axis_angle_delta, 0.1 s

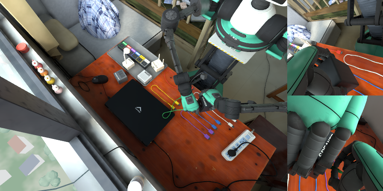R 535 95 98, -24 18 -95, 52 86 3, 0, tips 18 36 106, 19 54 108, 6 45 63, -10 43 55, -23 42 50. L 475 131 147, 0 0 -100, 62 79 0, 59, tips 16 -9 124, 21 -84 125, 4 -83 125, -12 -82 122, -27 -82 109. Base. Camera 906 104 878, -26 -31 -91, -71 70 -3

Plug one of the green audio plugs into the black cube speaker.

right position: -0.4 0.3 0.1; rotation: 0.29 0.05 0.95 0.1; gripper: 0.1; thumb: 0.4 2.6 -1.9; index: 0.7 -2.6 -2.6; middle: 0.0 0.0 0.0; ring: 0.0 0.0 0.0; little: 0.0 0.0 0.0
left position: 0.1 -0.1 0.1; rotation: -0.44 -0.89 0.10 0.3; gripper: 4.4; thumb: 0.3 -5.9 -2.3; index: -0.1 3.5 -0.8; middle: 0.0 1.8 -0.4; ring: 0.1 0.9 -0.1; little: 0.0 0.2 0.0
base: 0.0 0.0 0.0
